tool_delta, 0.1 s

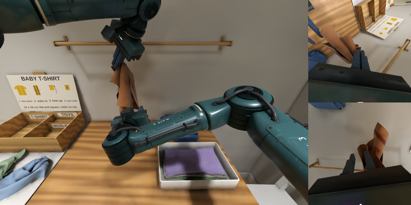R -69 247 398, 5 14 99, -96 27 1, 28. L -134 75 436, -53 74 41, -58 -67 45, 2. Base. Head 0 28. Camera 1318, 0 47 88, 100 0 0

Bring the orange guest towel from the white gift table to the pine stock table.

R500501521500500500500 L500500500500500500501 B500500500
